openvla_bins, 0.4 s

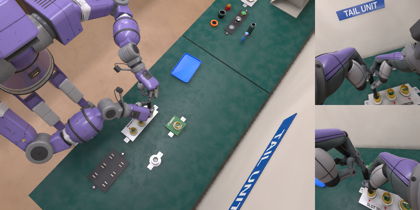R -39 3 1080, 33 -26 91, 86 49 -17, 5, tips 15 32 124, 16 60 125, 6 44 68, -10 41 61. L -40 -21 1037, 1 77 64, -81 -37 45, 0, tips 21 -44 81, 17 -48 125, 6 -43 75, -10 -40 66. Base. Camera 1128, 5 -37 -93

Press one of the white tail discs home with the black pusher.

128 128 128 128 128 128 0 129 135 126 129 121 126 128 128 126 128 129 127 128 131 135 129 128 128 0 128 128 128 128 129 128 128 128 128 128 128 128 128 128 128
